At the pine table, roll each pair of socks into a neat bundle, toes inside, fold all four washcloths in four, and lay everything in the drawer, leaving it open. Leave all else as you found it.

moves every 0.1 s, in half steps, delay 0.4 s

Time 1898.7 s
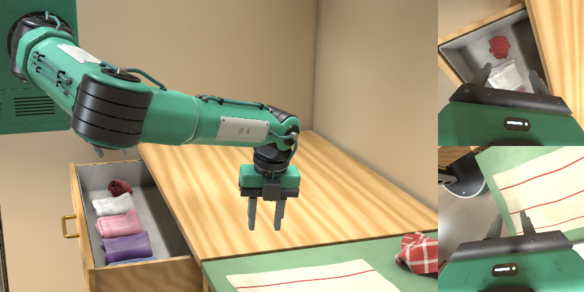C518 R523639542496599516600503508040e461561469 L413674765529593522592479468086e345548771

Le481518492
Le481518492
hold
hold
hold
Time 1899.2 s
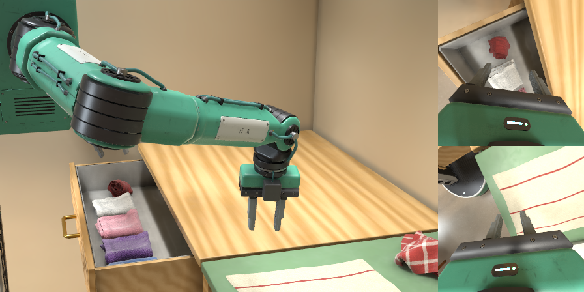C518 R523639542496599516600503508040e461561469 L413674765529593521592479468086e341551770

L522480498503514504500
L544460494503526506503
L555454491502530508500
L557458492502530508504
L560464493502530508500
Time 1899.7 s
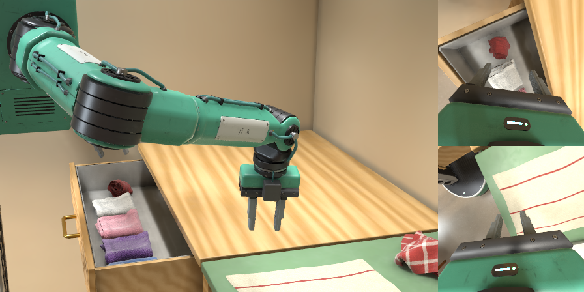C518 R523639542496599516600503508040e461561470 L414673765529593521591480464086e339552769

L563472493502530508500
L566478490503530506500
L569484489504528505500
L574488489505528503500
L577488487505530503500
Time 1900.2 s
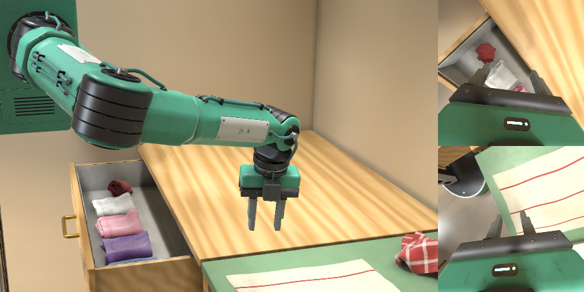C518 R523639542496599516600503508040e461561469 L431663763526595515579488440090e346552772

L580488486505530503500
L583490485504528502500
L585492484504528502500
L588492483504530502500
L590492484505530503500
